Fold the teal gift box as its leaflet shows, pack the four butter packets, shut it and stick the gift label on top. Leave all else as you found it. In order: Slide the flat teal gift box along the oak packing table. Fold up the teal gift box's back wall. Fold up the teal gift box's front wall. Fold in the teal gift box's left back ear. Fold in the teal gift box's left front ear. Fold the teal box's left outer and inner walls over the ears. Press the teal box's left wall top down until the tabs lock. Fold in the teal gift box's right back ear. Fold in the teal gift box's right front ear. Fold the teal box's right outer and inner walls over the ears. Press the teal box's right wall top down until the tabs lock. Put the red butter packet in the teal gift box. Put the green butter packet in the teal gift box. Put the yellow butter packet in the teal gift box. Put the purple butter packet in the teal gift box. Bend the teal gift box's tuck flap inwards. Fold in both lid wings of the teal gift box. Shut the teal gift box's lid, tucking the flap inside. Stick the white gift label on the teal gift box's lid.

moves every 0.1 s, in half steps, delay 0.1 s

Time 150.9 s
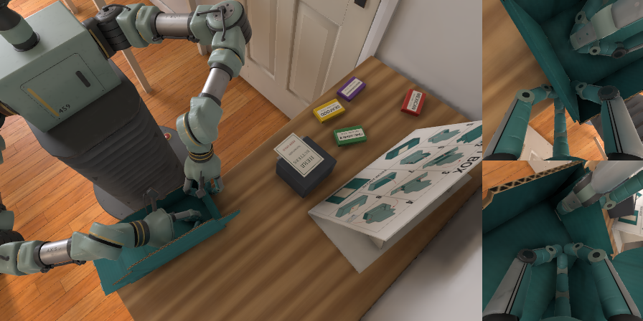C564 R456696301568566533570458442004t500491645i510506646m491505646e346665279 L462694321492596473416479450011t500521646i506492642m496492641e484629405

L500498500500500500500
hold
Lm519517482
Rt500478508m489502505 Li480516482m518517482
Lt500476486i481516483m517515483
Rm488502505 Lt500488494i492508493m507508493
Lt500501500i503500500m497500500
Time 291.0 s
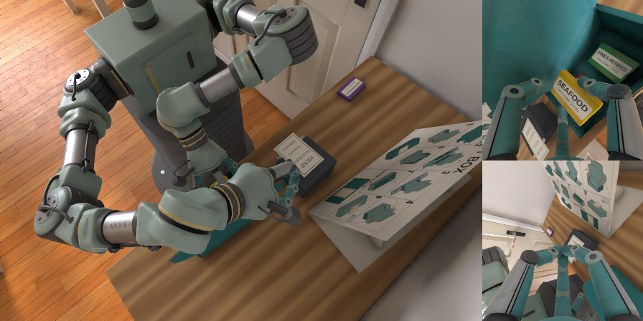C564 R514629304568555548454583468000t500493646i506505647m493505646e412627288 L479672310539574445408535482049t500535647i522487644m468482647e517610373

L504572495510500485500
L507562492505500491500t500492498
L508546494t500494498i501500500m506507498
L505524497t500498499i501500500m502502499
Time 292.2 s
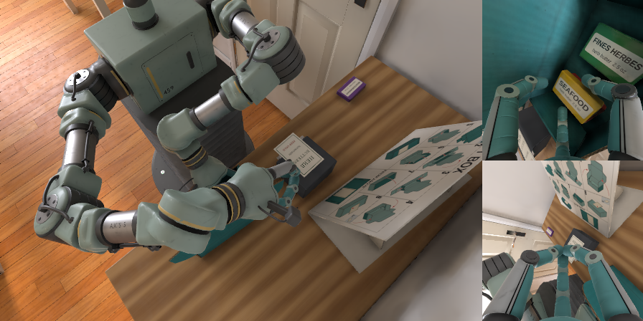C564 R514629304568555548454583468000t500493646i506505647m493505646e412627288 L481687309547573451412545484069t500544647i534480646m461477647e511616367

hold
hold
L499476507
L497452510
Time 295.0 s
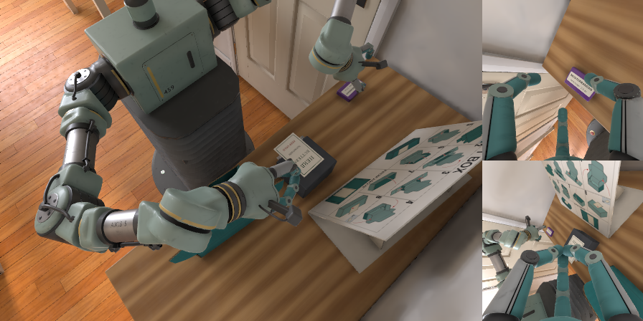C564 R515629305568556548454583468000t500493646i506505647m493505646e412627288 L576675407549575545530534411078t500547647i540477647m459477647e558609447

hold
hold
hold
hold
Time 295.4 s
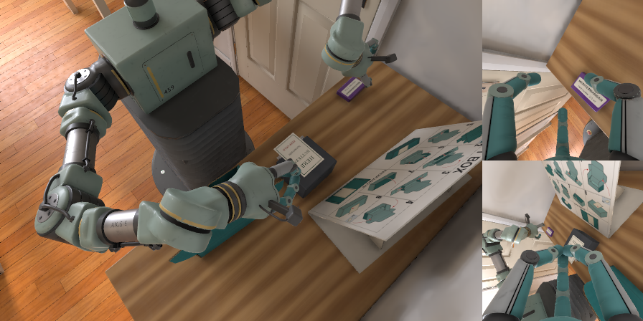C564 R514629305568556548454583468000t500493646i506505647m493505646e412627288 L578676409548575546533533412078t500547647i540477647m459477647e558610449

hold
hold
L496496499
hold
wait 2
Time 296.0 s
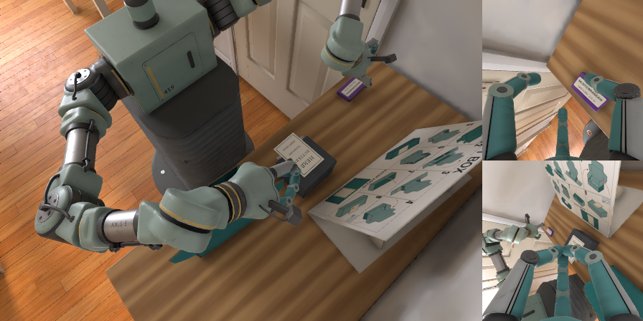C564 R514629305568556548454583468000t500493646i506505647m493505646e412627288 L578675409548575546533533412078t500547647i540477647m459477647e558610448

hold
L494534495e514532483
L492568491
L492580493
L495568496
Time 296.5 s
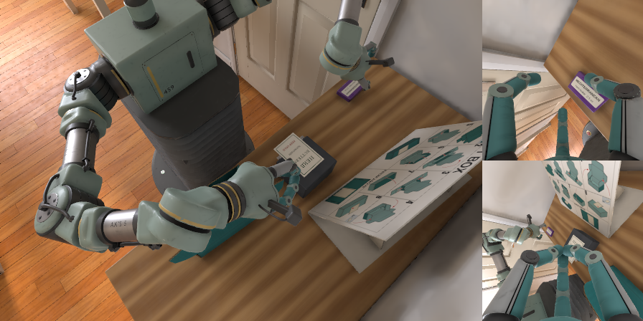C564 R514629305568556548454583468000t500493646i506505647m493505646e412627288 L577682408548574546533533412078t500547647i540477647m459477647e561616445

L497552500
L497544500
L496530502
hold
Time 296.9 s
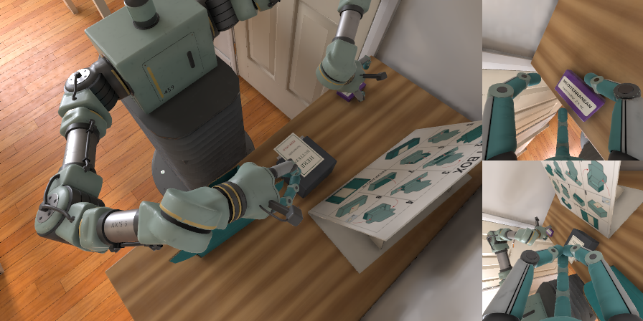C564 R515629305568556548454583468000t500493646i506505647m493505646e412627288 L577691407548574546533534412078t500547647i540477647m459477647e562620444

hold
L499498502t500496500i496502500m504502500
Lt500488500i490506500m510506500
Lt500488500i490506500m510506500
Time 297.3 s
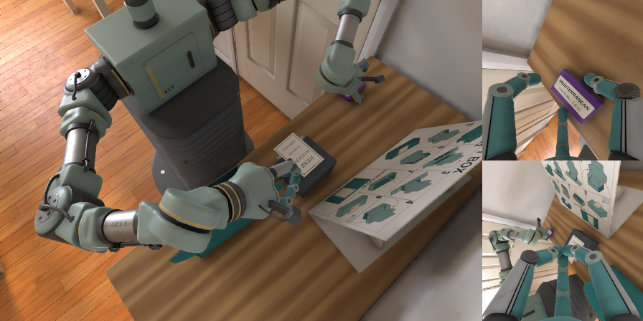C564 R514629305568556548454583468000t500493646i506505647m493505646e412627288 L577693407548575546533533412076t500546647i540477647m460477647e563622444

Lt500499500i498501500m502501500
Lt500496499i494503499m506504499
Lt500493498i491505497m510506497
Lt500489497i488507496m513508496
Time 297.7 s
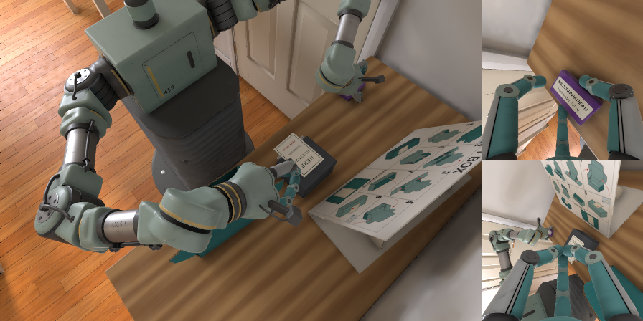C564 R514629305568556548454583468000t500493646i506505647m493505646e412627288 L577693407548575546533533412060t500538647i532481647m467481647e563622444

Lt500490498
Lt500490498i495503499m509509497
Lm508511497
hold
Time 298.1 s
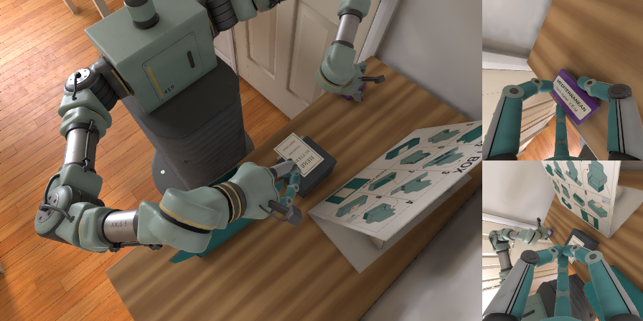C564 R514629305568556548454583468000t500493646i506505647m493505646e412627288 L577693407548575546533533412046t500535646i520488643m471480646e563622444

hold
L497478500
L493456496t500492498i501500501m506511498
L471428475500502500500
L442412450500506500500
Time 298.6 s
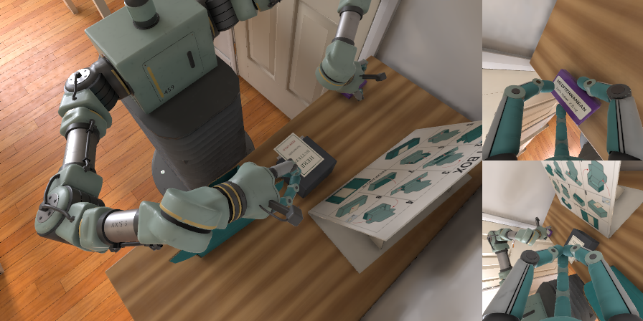C564 R515629305568556548454583468000t500493646i506505647m493505646e412627288 L577689407548575546533533412047t500535646i521488644m471480646e562620444

L415416424501520498500t500493498
L397430408501534498500i501499500m507510497
L388448401501546498500
L385458398500550500500e461470395
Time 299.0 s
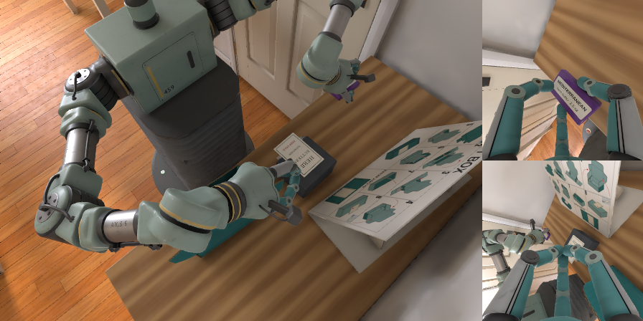C564 R514629304568556548454583468000t500493646i506505647m493505646e412627288 L561676392556574538518533408048t500535646i522488644m470481646e556608430

L382468398500552500500m508510497e458478393
L382474398499554502500t500492498i499501499m508511497e454484391
L383478397499554502500t500491498i498501499m509511497e446486391
L382480395499554502500
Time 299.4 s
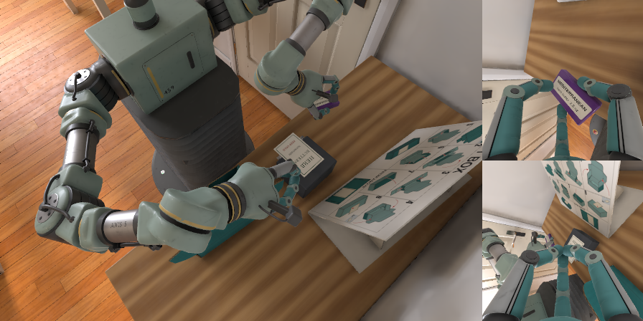C564 R514629304568556548454583468000t500493646i506505647m493505646e412627288 L544671376564574522493533406048t500535646i521488644m470481646e550605417

L382482395500554500500m509512497
L382484395500554500500
L383488397500554500500m508511497
L383490397499554502500t500492498i501500501m507510497
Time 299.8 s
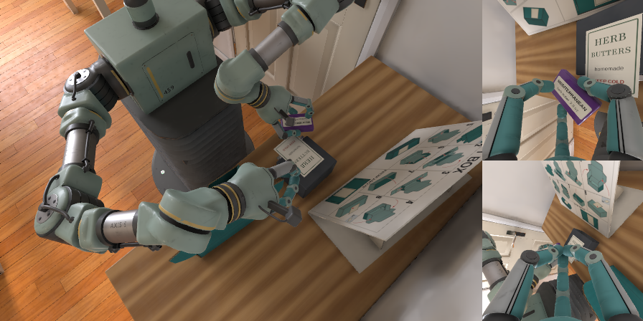C564 R514629304568556548454583468000t500493646i506505647m493505646e412627288 L523669356567574499461534414047t500535646i520488643m470481647e536601396

L385492398499554502500i502499501m506510497e429506423
L386492396499554502500t500493498e428510427
L386494396500554500500e431514433
L386496396500554500500e433516437
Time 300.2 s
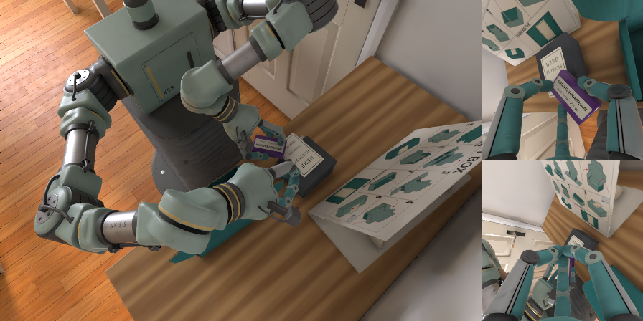C564 R514630304568556548454583468000t500493646i506505647m493505646e412627288 L506668340564574481440534428048t500536646i522488644m469482647e526601386

L386500396500554500500t500491498i499500500m508510497
L386500396499554502500
L386504396499554502500m509511497
L386506396499556502500
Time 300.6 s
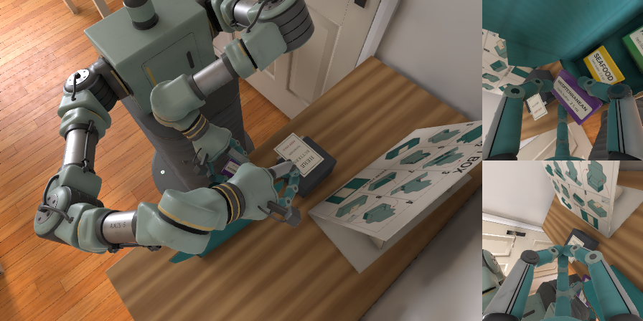C564 R514629304568555548454583468000t500493646i506505647m493505646e412627288 L484668319554574461419534453048t500536647i521487644m469482647e511604373

L387512398499556502500m508510497e447546452
L395514401499552502500e453552454
L425512430497538500500
Lt500492498i501500500m507509497
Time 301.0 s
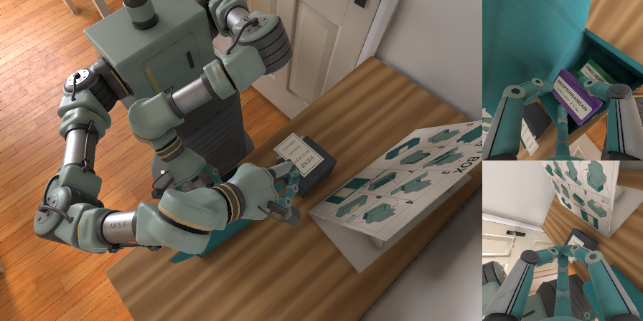C564 R514629304568555548454583468000t500493646i506505647m493505646e412627288 L467671304541575448409534476048t500536647i521488644m469482647e504609368

hold
hold
L502496504
hold
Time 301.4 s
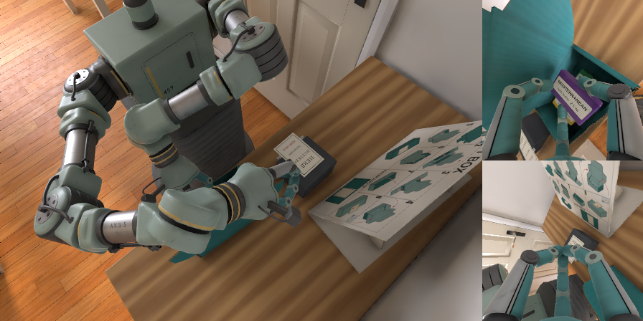C564 R514629304568556548454583468000t500493646i506505647m493505646e412627288 L464671301538574445408533481048t500536647i522487644m469482647e502612366

hold
hold
L502496504
L503496505
hold
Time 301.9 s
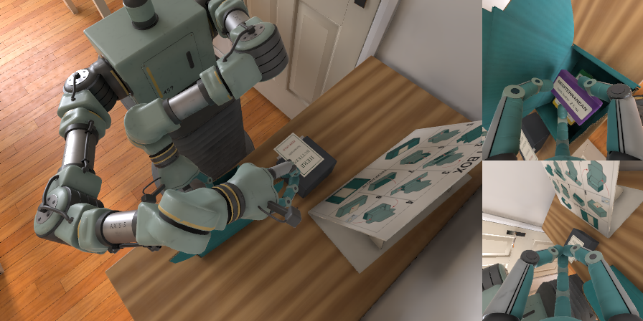C564 R514629304568555548454583468000t500493646i506505647m493505646e412627288 L464671301538574445408533481048t500536647i522487644m469482647e502612366

hold
hold
L502522504494500510500
L505548504486498519500
L509570502486500522500
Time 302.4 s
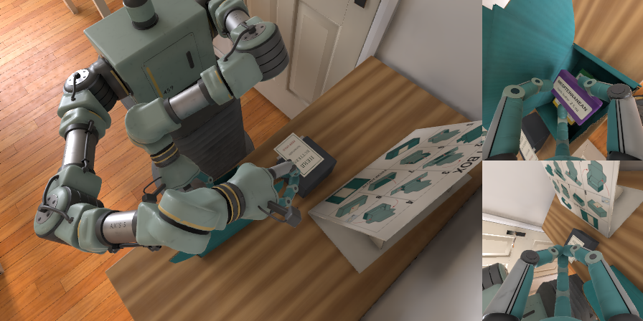C564 R514629304568555548454583468000t500493646i506505647m493505646e412627288 L464672301537574444407532481048t500536647i522487644m469482647e503612366

L511574496490500515500
L508562494
L505546494497500503500t500494499i499500500m506507498
L503524497t500498500i499500500m502503500
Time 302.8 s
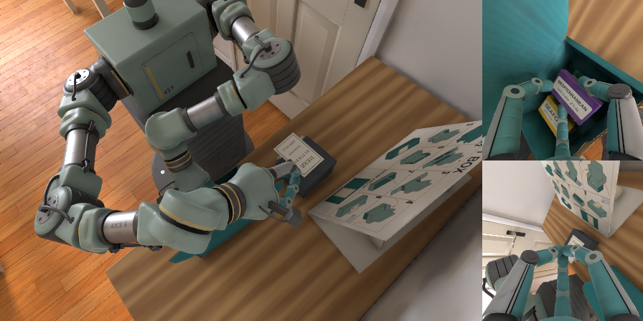C564 R514630304568556548454583468000t500493646i506505647m493505646e412627288 L466684300530574440405522479048t500536647i522487644m469482647e509622364

Lt500501500i501500500m499500500
Lt500502500i503499500m498499500
Lt500503499i504498500m497499499
Lt500504499i505497500m497498499
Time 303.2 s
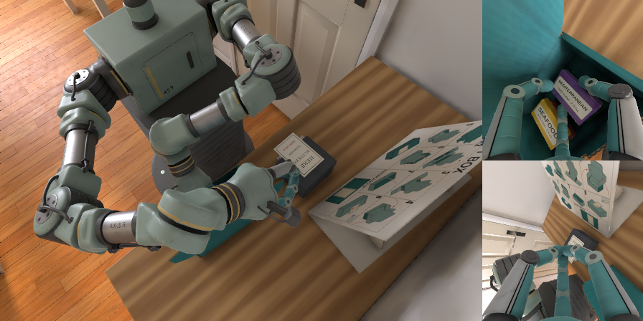C564 R514629304568555548454583468000t500493646i506505647m493505646e412627288 L466687299530574439405521479052t500538647i522487644m467481647e510625364

Lt500507500i512493502m492496500
Lt500505500i512493502m493496500
Lm496498500
Li505497501
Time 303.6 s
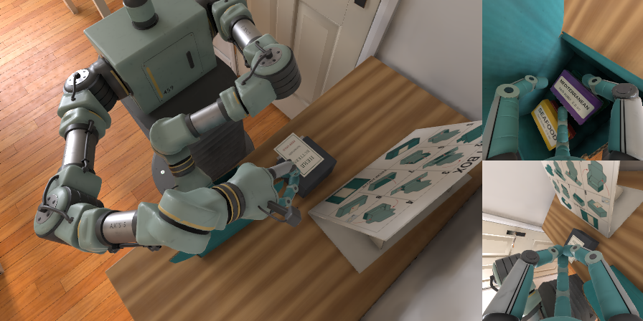C564 R514629304568555548454583468000t500493646i506505647m493505646e412627288 L466687299530574439405521479070t500544646i534481646m461477646e510625364

Li503498500
hold
Li501499500
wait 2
R456494475503506508500t500501499i497499498m503499498 L498474506
R411490444510514516500t500493500i504503499m497503499 L495452509
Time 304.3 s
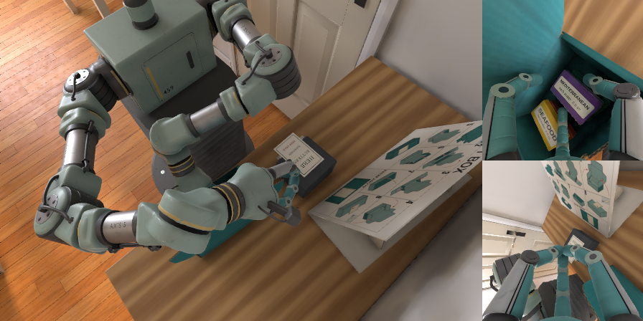C564 R514629304568556548454583469000t500493646i506505647m493505646e412627288 L466687299530574439405521479073t500545646i538478646m461477646e510625364

R372484419514518523500t500485500i512507500m490506500 L491430513501500498500e495460512
R360484414515520526500t500483501i514509501m488507501 L493422518503498500500t500496500i497502500m503502500e500458516
R362484412515520526500t500489500i511506501 L520424541506490521500t500488500i490506500m510506500e551476533
R364486412515520526500 L555428565508480546500i490506500m510506500
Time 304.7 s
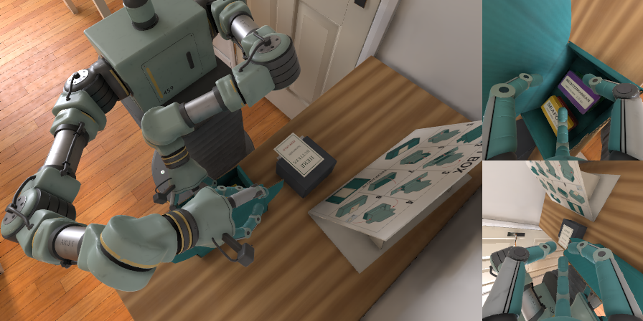C564 R494628291566560545442579480025t500478647i517511647m484510646e399625287 L465676301530574440405521478070t500543646i537479646m462478646e509619365

R366488414516520527500 L585436579508472567500t500488500i490506500m510506500
R372490419515518526500i501500500 L602440580509468576500t500488500i490506500m510506500
R406492443510514519500t500501501 L610444574509468579500t500490500i491505500m510506500
Ri500499500 L613446568509468579500t500498499i496502499m504502499
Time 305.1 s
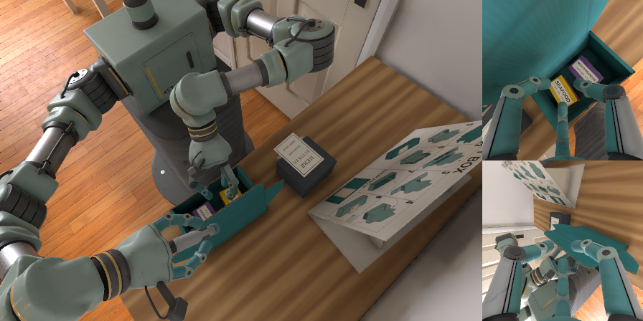C564 R472627276562566544429570494031t500476646i520513647m481512647e387621288 L478666313509584447408488464040t500527646i524486647m474485647e530621377

Rt500501500m500499500 L618450562509468579500t500498500i498501500m502501500e621594617
R497496503 L626454556509466579500i498501500m502501500e601598616
L630458548509466579500t500494499i494503498m506503498
L631462541509468579500t500499500i499500500m501500500
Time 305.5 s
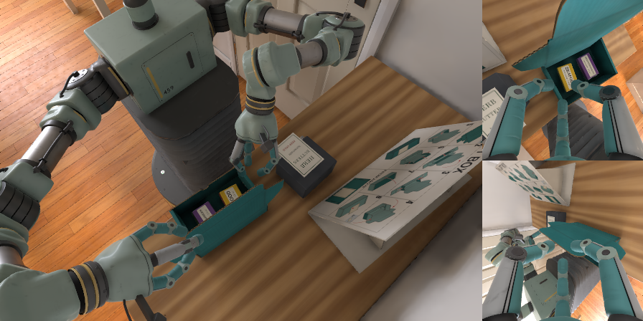C564 R468626274561567543427568497030t500477647i520512647m480512647e384620288 L497658323480584450430452447032t500523646i520488646m478488646e551635396

L633466533509468579500t500497499i496503499m504503499
L635472527509468579500t500502501i502499501m499500501
L637478515509466579500
R500498503 L632486506507468575500
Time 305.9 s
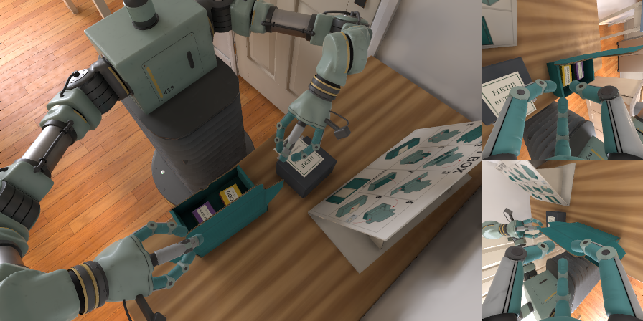C564 R468626274561567543427568496030t500477646i520512647m481511647e384620288 L521652328450569448475431433028t500522646i519489646m481489646e562651416

L594492502504478554500
L551496502502488528500
L514496502
hold
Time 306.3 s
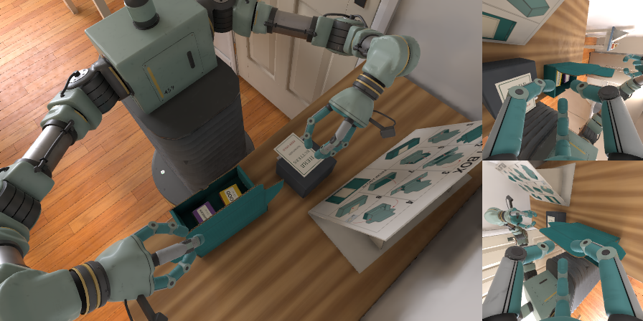C564 R468626274560567543427568496030t500477646i520512647m481511647e384620288 L533651328440557444498429430029t500523647i520489646m480489646e562656420

L499498502500500500500
L499498502
hold
hold
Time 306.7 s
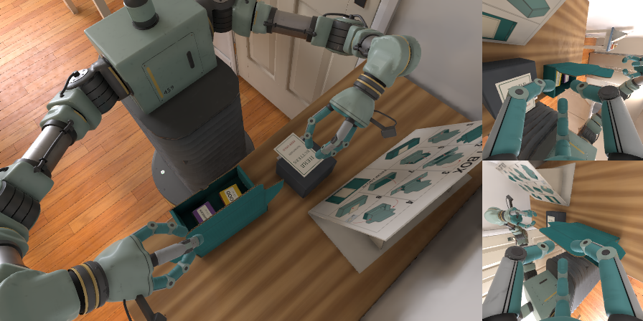C564 R468626274561567543427568496030t500477646i520512647m481511647e384620288 L533651328440557444498429430029t500523647i520489646m480489646e562656420

hold
R500498506 L496498502
hold
L496498502
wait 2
B498500495
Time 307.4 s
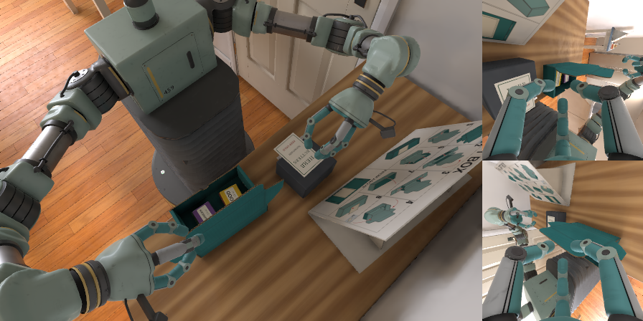C564 R468626274561567543427568496030t500477646i520512647m481511647e384620288 L533651328440557444498429430029t500523647i520489646m480489646e562656420

B493500482
L497496503 B488500467
B487499463
B491499473
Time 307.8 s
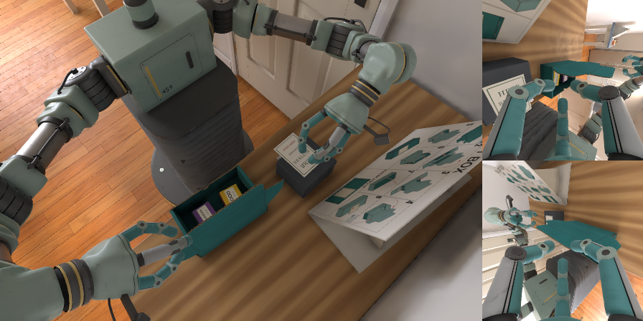C564 R460627274562567540427568500030t500477646i520512647m481511647e376620293 L527652324438557447495429430029t500523647i520489646m480489646e561656415

hold
hold
hold
hold
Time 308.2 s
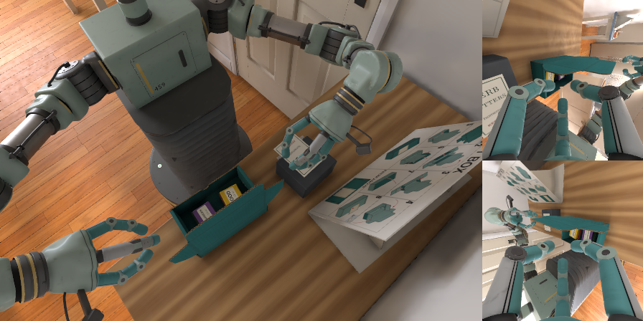C564 R450626274565567537427568504030t500477646i520512647m481511647e369620297 L520651322435557450491429430029t500523647i520489646m480489646e558656410

hold
hold
hold
hold
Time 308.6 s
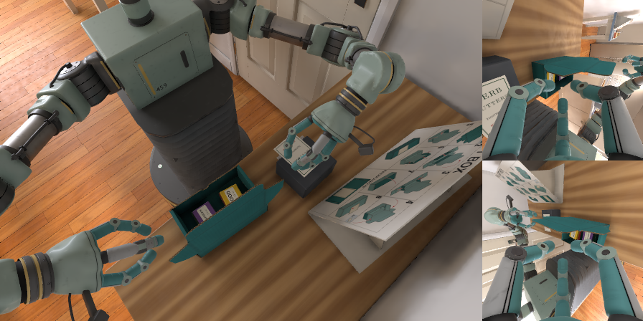C564 R451626274564567537427568503030t500477646i520512647m481511647e369620297 L520651322435557450491429430029t500523647i520489646m480489646e559656410

hold
hold
hold
R517518514 L488508492502500501500
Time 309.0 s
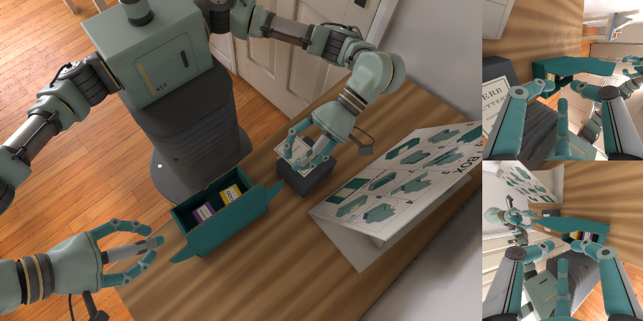C564 R451626274564567537427568503030t500477646i520512647m481511647e369620297 L520651322435557450491429430029t500523647i520489646m480489646e559656410

R536540523502500501500 L481518486
R555554531 L481518486
R561554534 L489510491
R556548533
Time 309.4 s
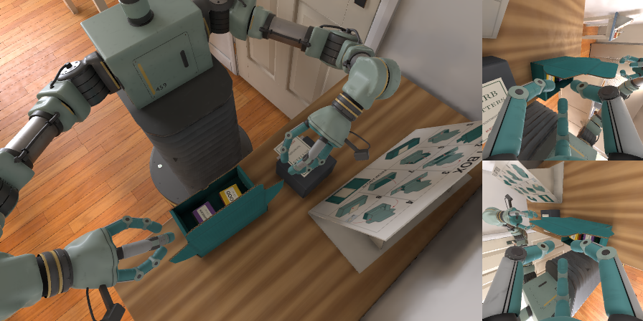C564 R456632277564567538427568504030t500477646i520512647m481511647e370623296 L518653320435557450492430430029t500523647i520489646m480489646e558658408

R548542533 L497498503500500500500
R541538530
R536536526
R525524517
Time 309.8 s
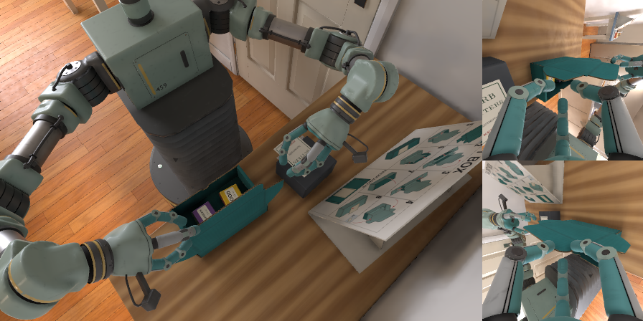C564 R464640282564567538426568504030t500477646i520512647m481511647e372628294 L518654319435557450492430429029t500523647i520489646m480489646e558658408

hold
hold
R499498504t500504500i496498500m504497500
R499498504t500505500i495497500m505497500
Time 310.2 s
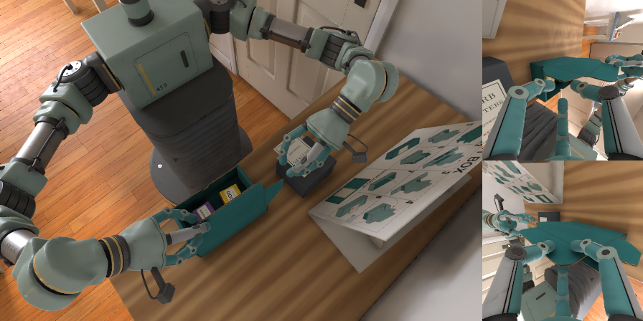C564 R468643283564567538427568504030t500477646i520512647m481511647e373630293 L518654319435557450492430429029t500523647i520489646m480489646e558658408

Rm505497500
Rt500505500i495497500m505497500
Rt500505500i495497500m505497500
Rt500505500i495497500m505497500
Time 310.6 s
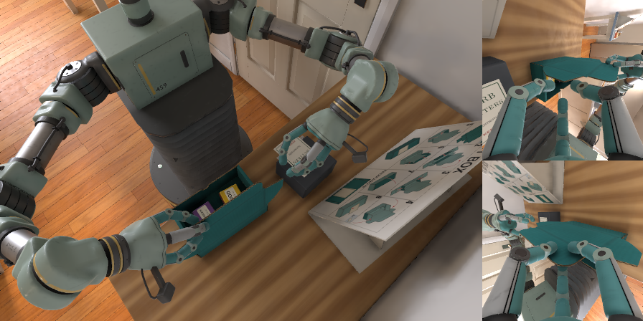C564 R468643283564567538427568504017t500483647i514509647m486508647e373630293 L518654319435557450492430429029t500523647i520489646m480489646e558658408

Rt500505500i495497500m506497500
Rt500505500i495497500m506497500
Rt500505500i495497500m506497500
Rt500506499i499499499m501499498
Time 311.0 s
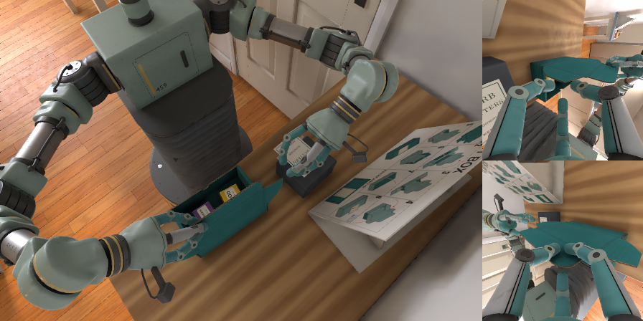C564 R468643283564567538427568504007t500488647i510505648m491505648e373630293 L518654319435557450492430429029t500523647i520489646m480489646e558658408

Rt500507499m501500498
Rt500507499
Rt500505497i493496497m510494496
Rt500507495i488493494m516491492
